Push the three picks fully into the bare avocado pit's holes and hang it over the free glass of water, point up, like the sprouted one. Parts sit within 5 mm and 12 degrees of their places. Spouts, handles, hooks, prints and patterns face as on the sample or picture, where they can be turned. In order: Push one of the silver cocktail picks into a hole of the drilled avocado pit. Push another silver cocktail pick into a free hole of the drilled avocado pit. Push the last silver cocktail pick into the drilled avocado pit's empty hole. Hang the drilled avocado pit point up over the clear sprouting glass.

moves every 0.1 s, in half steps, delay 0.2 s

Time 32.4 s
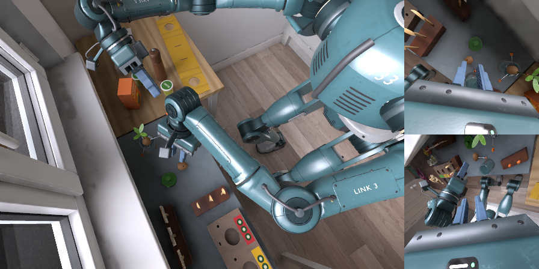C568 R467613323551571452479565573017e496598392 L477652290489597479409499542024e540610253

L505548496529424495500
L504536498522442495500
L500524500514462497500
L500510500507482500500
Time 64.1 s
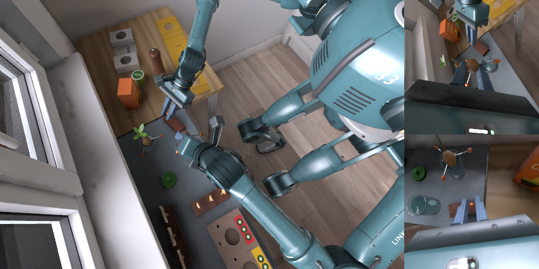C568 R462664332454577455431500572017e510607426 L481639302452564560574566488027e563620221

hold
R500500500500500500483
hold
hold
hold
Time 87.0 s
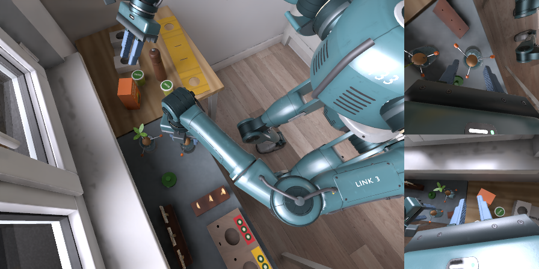C568 R443614351454576455430500572027e514590433 L482653306493600502598507480062e539602252

L530442491517500554500e548502405
Re500492500 L530442494516502553500e549506417
L527454496513502542500e540508442
L520466499510500528500
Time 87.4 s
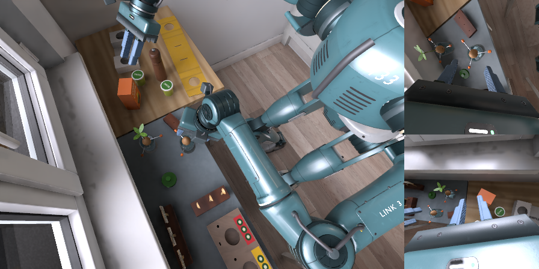C568 R444614351454577455430500572027e514590433 L488640304457589512588545483062e548601232

L510484499505500515500
hold
hold
hold
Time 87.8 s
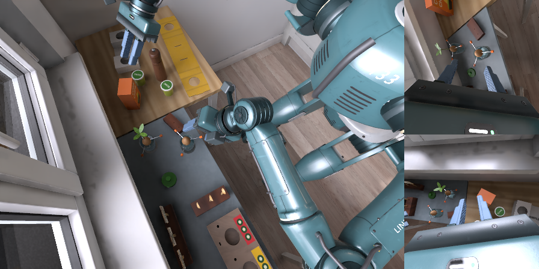C568 R444614351454576455430500572027e514589433 L491635303444582516580558485062e552602227

hold
hold
hold
hold
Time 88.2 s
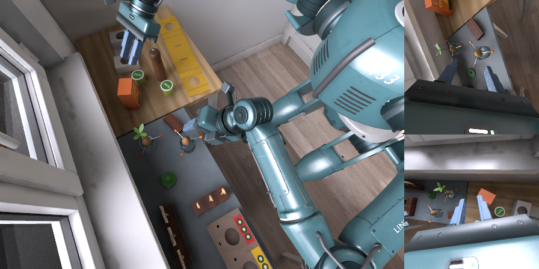C568 R443614351454576455430500572027e514589433 L491636303445582516581557485062e552602227

hold
hold
hold
hold
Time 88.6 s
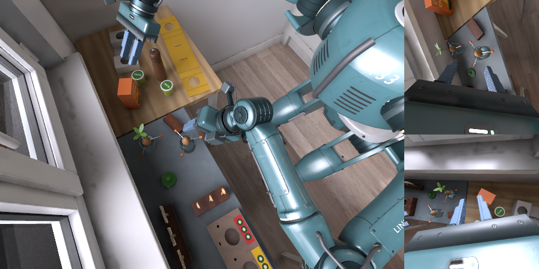C568 R443614351454576455430500572027e514589433 L491636303445582516581557485062e552602227

done
